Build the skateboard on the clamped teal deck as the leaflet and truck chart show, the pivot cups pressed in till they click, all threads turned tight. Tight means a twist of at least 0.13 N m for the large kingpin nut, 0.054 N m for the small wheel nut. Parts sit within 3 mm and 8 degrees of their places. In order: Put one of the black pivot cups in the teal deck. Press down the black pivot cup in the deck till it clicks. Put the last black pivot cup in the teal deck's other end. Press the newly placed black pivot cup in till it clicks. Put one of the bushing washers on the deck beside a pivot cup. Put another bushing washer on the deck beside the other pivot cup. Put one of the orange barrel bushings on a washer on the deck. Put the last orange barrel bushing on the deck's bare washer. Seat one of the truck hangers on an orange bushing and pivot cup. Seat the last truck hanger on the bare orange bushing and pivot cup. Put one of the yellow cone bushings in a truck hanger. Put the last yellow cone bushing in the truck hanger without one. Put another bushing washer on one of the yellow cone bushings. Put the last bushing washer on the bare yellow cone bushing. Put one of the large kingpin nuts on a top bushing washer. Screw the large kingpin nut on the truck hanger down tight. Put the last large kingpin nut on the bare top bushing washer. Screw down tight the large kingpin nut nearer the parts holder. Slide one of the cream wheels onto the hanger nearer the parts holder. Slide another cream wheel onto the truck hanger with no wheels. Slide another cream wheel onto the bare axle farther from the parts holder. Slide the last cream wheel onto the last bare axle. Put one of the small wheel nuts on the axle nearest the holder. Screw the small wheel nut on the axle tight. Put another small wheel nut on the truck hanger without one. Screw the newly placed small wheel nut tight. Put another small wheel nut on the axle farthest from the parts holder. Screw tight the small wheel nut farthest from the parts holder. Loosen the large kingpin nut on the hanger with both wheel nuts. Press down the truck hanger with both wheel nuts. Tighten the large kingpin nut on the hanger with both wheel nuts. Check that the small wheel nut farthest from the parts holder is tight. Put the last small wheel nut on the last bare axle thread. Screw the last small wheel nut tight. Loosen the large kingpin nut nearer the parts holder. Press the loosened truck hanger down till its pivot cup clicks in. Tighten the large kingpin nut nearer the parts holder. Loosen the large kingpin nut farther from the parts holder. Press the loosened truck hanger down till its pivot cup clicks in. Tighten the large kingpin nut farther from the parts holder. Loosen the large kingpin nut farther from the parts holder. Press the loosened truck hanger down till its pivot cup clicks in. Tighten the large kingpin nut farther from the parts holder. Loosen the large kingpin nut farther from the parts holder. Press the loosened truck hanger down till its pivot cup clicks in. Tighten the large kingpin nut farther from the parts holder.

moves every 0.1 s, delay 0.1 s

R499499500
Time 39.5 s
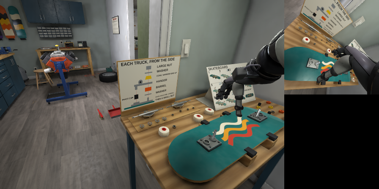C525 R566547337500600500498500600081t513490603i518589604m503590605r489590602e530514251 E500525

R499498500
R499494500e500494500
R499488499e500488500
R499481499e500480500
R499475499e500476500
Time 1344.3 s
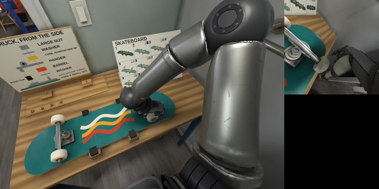C551 R514625323500600499594500535048t512498604i513580605m505537562r492534555e537523305 E475552

R503511501
R504505501
R505501502
R505500501
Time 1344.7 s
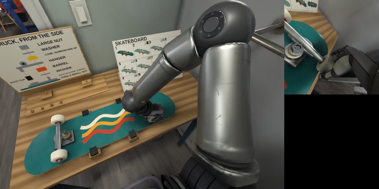C551 R515630323500600499594500535048t512498604i513580605m505537562r492534555e535526307 E475552

R504499501
R503499501
R501499500
R497499498t500503501
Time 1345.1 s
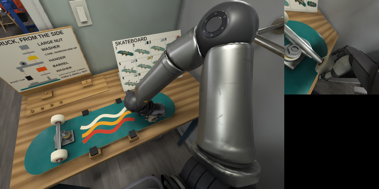C551 R516630324500600499594500535051t512496604i513580605m505537562r492534555e536526307 E475552

R493500496
R493500496t501504501
hold
Rt500501500
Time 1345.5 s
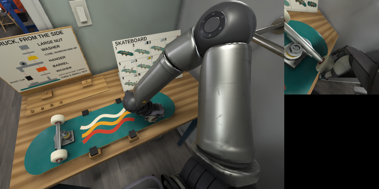C551 R515630323500600499594500535048t512498605i513580605m505537562r492534555e535526307 E475552

Rt500499500
R499499499
hold
hold
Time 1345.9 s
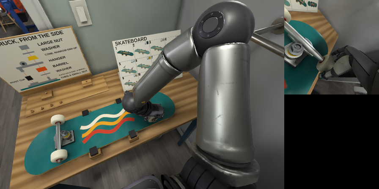C551 R515630323500600499594500535048t513498605i513580605m505537562r492534555e535526307 E475552

R502499501
R505499502
R506499502
R505500502
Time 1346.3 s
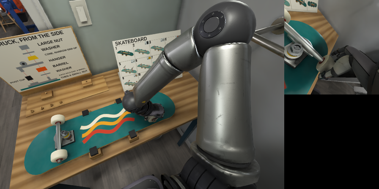C551 R515630323500600499594500535048t513498605i513580605m505537562r492534555e535526307 E475552

R503500501
Rt500502500
R496499498t500504500
R492499496
